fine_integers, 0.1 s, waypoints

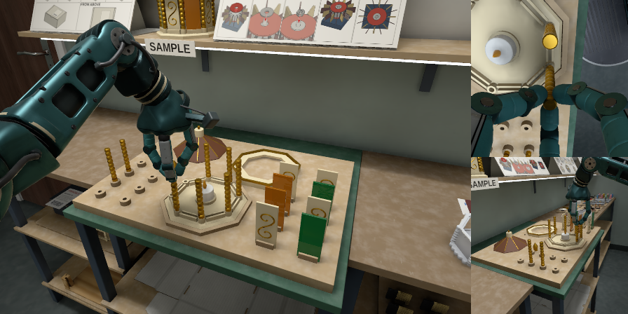R 328 -115 941, 0 0 -100, -59 81 0, 7, tips 0 -11 152, 11 6 152, -11 6 151. Base. Camera -156 -240 1242, 87 1 -49, 0 -100 -1
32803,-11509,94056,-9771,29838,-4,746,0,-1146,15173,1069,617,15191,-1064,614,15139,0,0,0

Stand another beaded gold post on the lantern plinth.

32790,-11532,93193,-9767,29836,-12,0,0,-121,14658,-240,-288,14384,163,-101,14360,95,1,3
